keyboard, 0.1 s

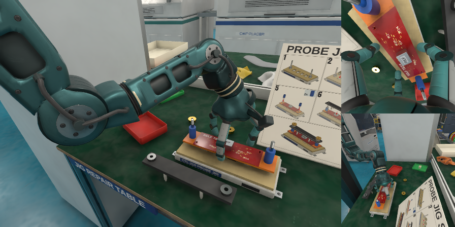R 130 348 387, 0 100 0, -100 0 5, 94, tips 0 -55 152, 49 28 153, -48 28 153. Base. Camera 408, -4 53 84, 100 8 0

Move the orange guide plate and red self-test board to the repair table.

-
